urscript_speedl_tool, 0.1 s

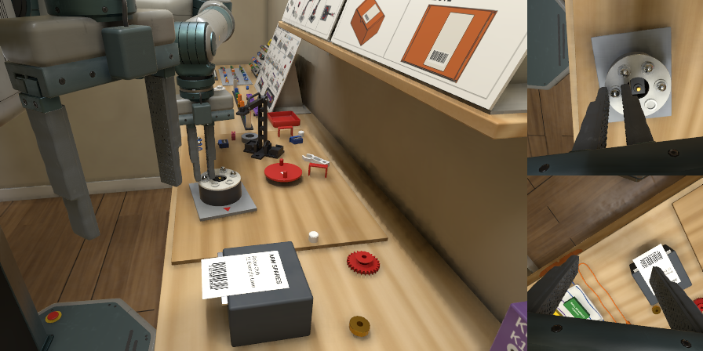R -131 187 306, 0 100 0, 51 0 86, 97. L -126 353 669, 0 100 0, 94 0 34, 17. Camera 433, 0 47 88, 100 0 0

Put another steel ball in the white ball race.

speedl(in_tool([0.000, 0.000, 0.000, 0.00, 0.00, 0.00]), a=5) # right
rq_move(62) # right
speedl(in_tool([0.113, 0.015, -0.056, -0.05, 0.07, 0.09]), a=5) # left
rq_move(220) # left
